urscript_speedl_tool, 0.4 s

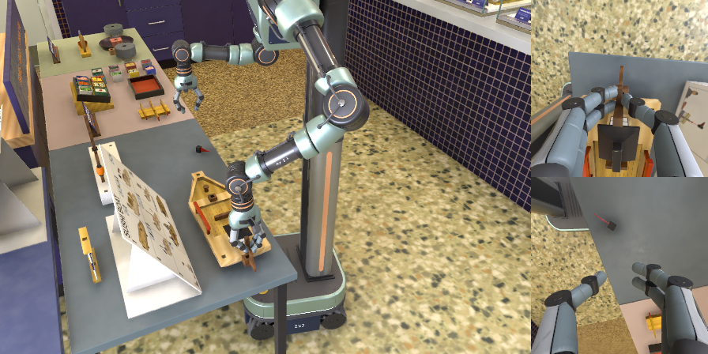R -326 855 1640, 1 100 0, -98 0 -18, 35, tips 0 -27 145, 12 25 146, -12 25 146. L -68 918 916, 6 100 -4, -90 4 -43, 2, tips 0 10 145, 12 -9 146, -12 -10 147. Base. Camera 1024, -1 59 81, 100 2 0

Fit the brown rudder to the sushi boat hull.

speedl(in_tool([0.000, 0.000, 0.000, 0.00, 0.00, 0.00]), a=5) # right
rq_move(184) # right
set_thumb([0.000, 0.000, 0.000]) # right
set_index([0.000, 0.000, 0.000]) # right
set_middle([0.000, 0.000, 0.000]) # right
speedl(in_tool([-0.001, 0.003, 0.021, 0.02, 0.01, 0.02]), a=5) # left
rq_move(255) # left
set_thumb([0.000, 0.000, 0.000]) # left
set_index([0.000, 0.000, 0.000]) # left
set_middle([0.000, 0.000, 0.000]) # left
set_base([0.000, 0.000, 0.000])
